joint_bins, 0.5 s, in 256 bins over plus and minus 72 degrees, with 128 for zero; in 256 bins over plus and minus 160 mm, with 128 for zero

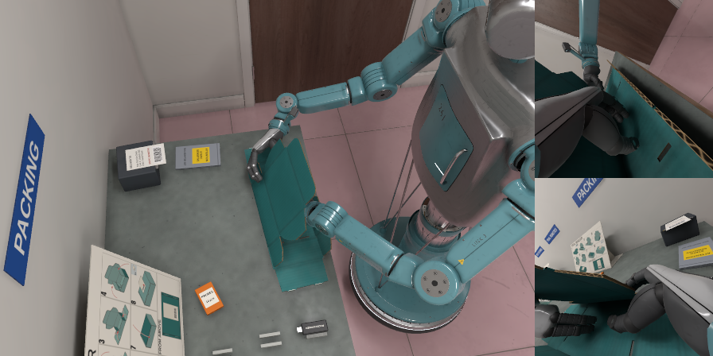R joints 27 12 -5 59 88 -58 -9, 537 -117 56, -11 94 -33, 99 9 -6, 52, tips 15 18 124, 21 82 125, 6 88 125. L joints 46 23 -67 82 56 -37 -52, 506 14 19, 46 -5 -89, 0 100 -6, 40, tips 14 -19 124, 21 -74 125, 4 -75 125. Torso joints 370. Base. Camera 647 649 1211, -7 -55 -84, -99 16 -2

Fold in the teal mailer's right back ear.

144 131 122 111 115 136 120 138 128 132 128 128 125 128 128 126 128 138 120 129 110 154 110 120 122 130 129 128 128 127 128 128 128 128 128 128 128 128
